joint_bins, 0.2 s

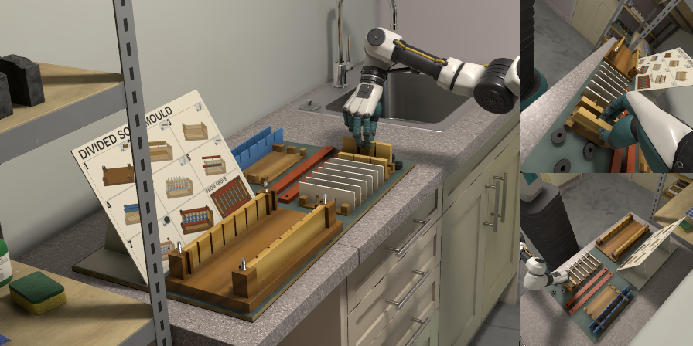R joints 40 36 66 67 -103 -76, 505 -418 89, 0 0 -100, 32 95 0, 8, tips 15 34 124, 23 58 126, 6 58 125, -10 40 60, -21 40 54. Torso joints 451. Base. Camera 267 1453 815, 24 -89 -39, -97 -24 -6

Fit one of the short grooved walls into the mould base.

146 123 119 115 130 146 0 128 128 128 128 128 128 128 128 128 128 129 127 128 128 127 128 128 128 128
